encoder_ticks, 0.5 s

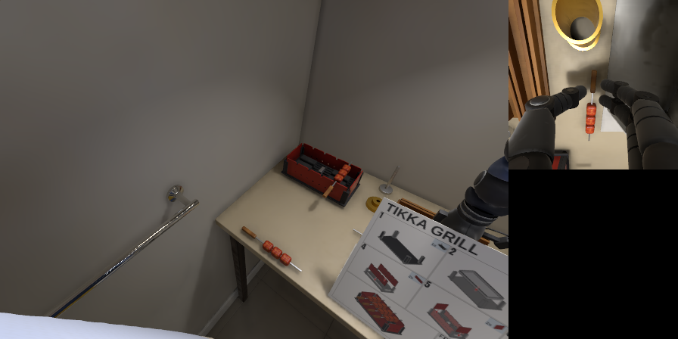R joints 111 43 -121 125 -69 6 -2, 603 -221 72, -4 1 -100, -99 16 4, 22, tips 0 -23 177, 15 21 178, -15 21 178. Torso joints 701. Base. Camera 128 35 661, 63 37 -69, 50 -87 -1
3316,2539,674,3474,1266,2116,2027,22,0,-23,177,15,21,178,-15,21,178,701,0,0,2048

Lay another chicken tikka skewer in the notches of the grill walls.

3282,2533,667,3465,1280,2084,2023,22,0,-23,177,15,21,178,-15,22,178,701,0,0,2048
